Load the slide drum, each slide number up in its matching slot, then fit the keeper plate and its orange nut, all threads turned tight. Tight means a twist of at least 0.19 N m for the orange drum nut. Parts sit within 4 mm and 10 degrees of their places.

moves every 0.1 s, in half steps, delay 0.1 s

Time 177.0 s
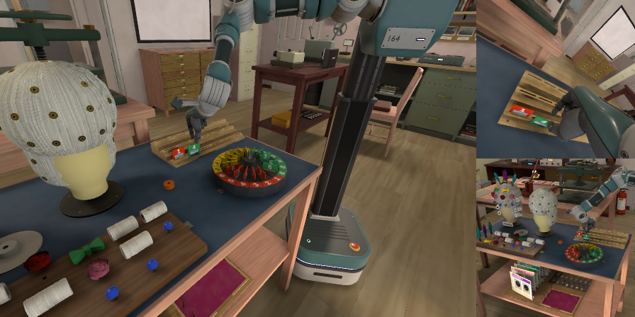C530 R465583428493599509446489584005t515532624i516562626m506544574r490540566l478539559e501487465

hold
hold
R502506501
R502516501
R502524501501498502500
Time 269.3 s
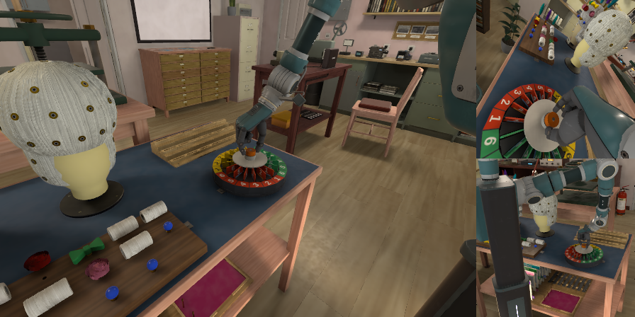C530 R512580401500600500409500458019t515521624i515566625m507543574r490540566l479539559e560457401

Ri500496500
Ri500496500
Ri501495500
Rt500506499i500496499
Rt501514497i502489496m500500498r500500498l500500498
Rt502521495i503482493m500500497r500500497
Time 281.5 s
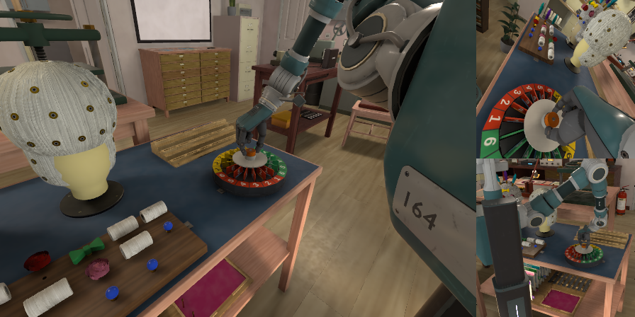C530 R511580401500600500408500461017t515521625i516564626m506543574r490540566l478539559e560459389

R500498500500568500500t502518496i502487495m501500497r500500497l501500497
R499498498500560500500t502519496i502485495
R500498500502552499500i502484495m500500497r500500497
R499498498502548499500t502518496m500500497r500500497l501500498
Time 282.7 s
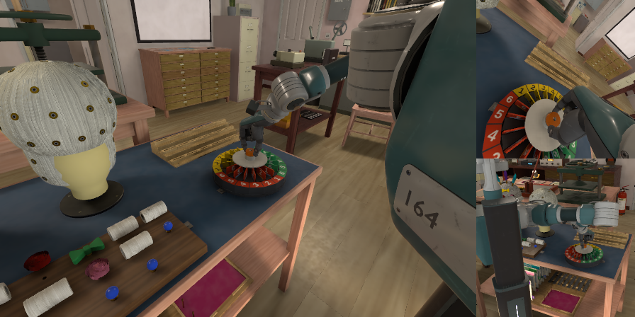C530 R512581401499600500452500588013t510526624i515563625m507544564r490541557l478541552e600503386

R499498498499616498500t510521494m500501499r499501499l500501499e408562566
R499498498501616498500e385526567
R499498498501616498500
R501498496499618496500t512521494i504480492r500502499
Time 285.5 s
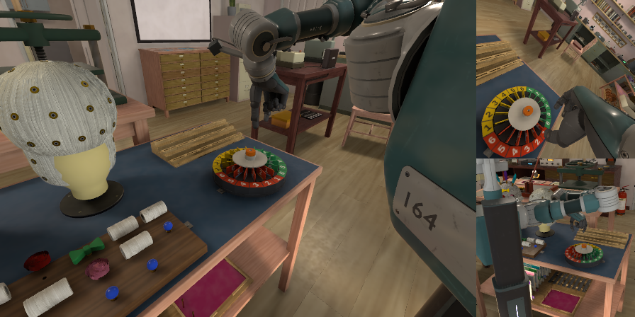C530 R518551390499600500554500584029t515516625i515576625m506544574r490540566l478539559e580488396

hold
hold
hold
hold
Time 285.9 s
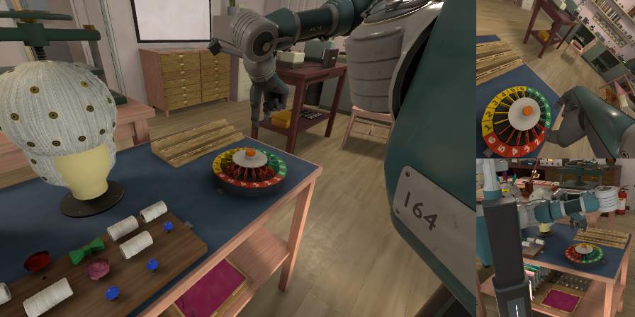C530 R518551390499600500554500584029t515516625i515576625m506544574r490540566l478539559e580488396

hold
hold
hold
hold
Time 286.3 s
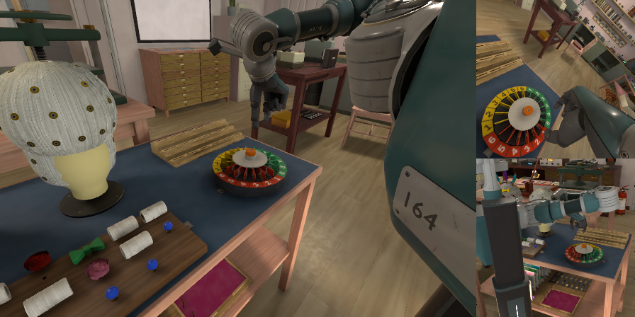C530 R518551390499600500554500584029t515516625i515576625m506544574r490540566l478539559e580488396

done
